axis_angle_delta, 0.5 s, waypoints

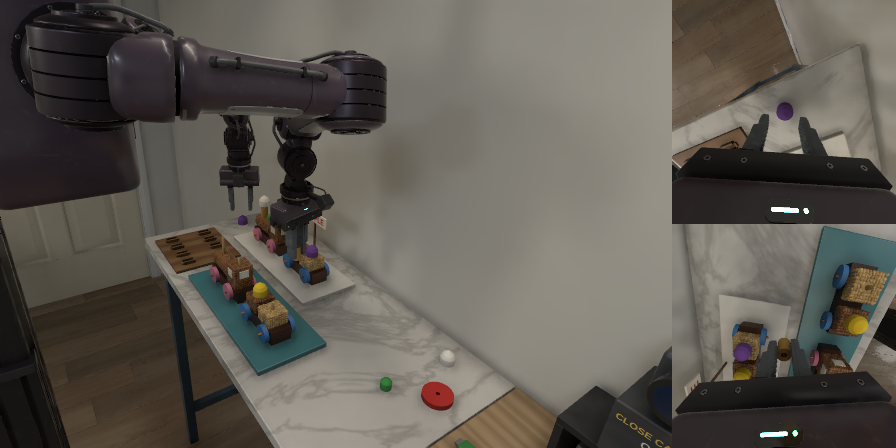R 441 -11 124, 1 0 -100, -96 -26 -1, 18. L 495 414 58, 0 1 -100, 88 -48 0, 41. Base. Camera 10 -756 604, 53 73 -43, 82 -57 4

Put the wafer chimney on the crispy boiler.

right position: -10.7 14.7 4.0; rotation: 0.07 0.99 0.11 0.2; gripper: 1.7
left position: 0.0 0.0 0.0
base: 0.0 0.0 0.0
